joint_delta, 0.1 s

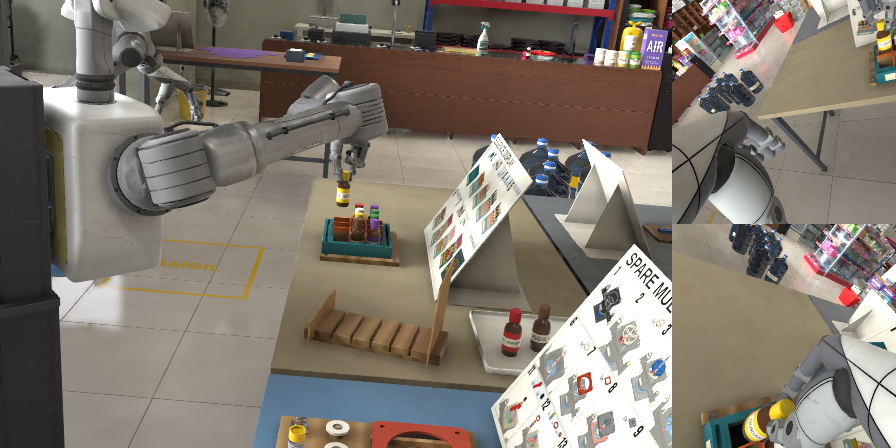R joints 100 19 -88 79 66 -69 83, 730 142 164, -1 0 -100, 100 9 -1, 7, tips 16 33 134, 17 65 135, 7 49 68, -11 47 60. L joints 2 74 35 133 79 -98 33, 454 501 246, 0 0 -100, -100 0 0, 104, tips 9 10 133, 25 -112 135, 7 -113 135, -11 -113 131. Torso joints 627. Base. Camera -430 -1271 655, 60 74 -32, 79 -61 7

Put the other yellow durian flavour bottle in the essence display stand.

R489491495488482512505493t500515496i502487495m500500500r500500500 L500500501500501500500500
